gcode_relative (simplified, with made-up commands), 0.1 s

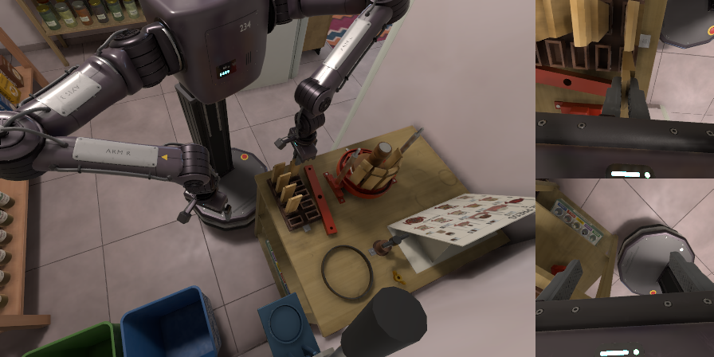R 335 -274 877, 0 0 -100, -89 -45 0, 110. L 384 60 897, 0 0 -100, -94 33 0, 8. Base. Camera 636 -368 1618, -32 36 -87, 67 74 6

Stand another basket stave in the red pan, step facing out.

T2 G91 G1 X0.5 Y0.9 Z9.3 A0.0 B0.0 C0.0 S0.0
